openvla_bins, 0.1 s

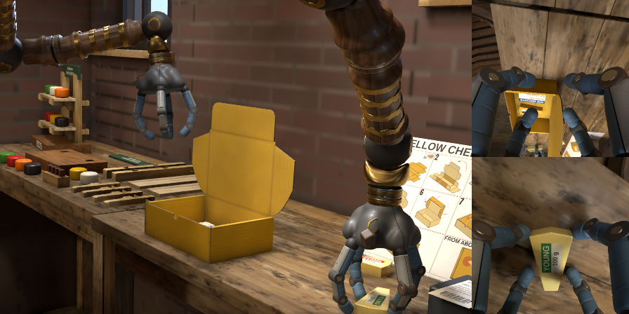R 249 257 1176, -4 99 16, -35 -17 92, 85, tips 0 -53 179, 55 1 179, 0 51 179, -52 0 179. L -182 -66 1763, 10 100 0, 2 0 100, 65, tips 0 42 179, 43 0 178, 0 -43 178, -43 0 179. Base. Camera 452, 4 -99 -16

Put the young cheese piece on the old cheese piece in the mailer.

128 128 128 128 128 128 107 128 128 128 128 128 128 128 127 128 129 128 128 128 128 128 128 128 128 86 128 128 128 128 128 128 128 128 128 128 128 128 128 128 128
